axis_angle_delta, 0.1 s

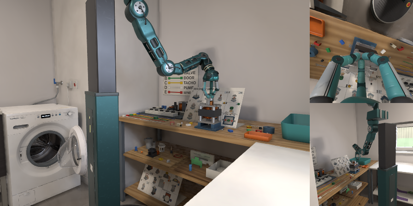R 522 -115 219, 1 1 -100, -13 99 1, 6, tips 0 -12 152, 9 5 152, -10 6 152. Base. Camera -371 -970 296, 50 86 -10, 86 -50 0

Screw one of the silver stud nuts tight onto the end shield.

position: 1.3 -0.2 1.1; rotation: -0.27 0.16 -0.95 1.6; gripper: 0.0; thumb: 0.0 0.6 -0.2; index: -0.7 -0.4 -0.4; middle: 0.7 -0.4 -0.4
base: 0.0 0.0 0.0
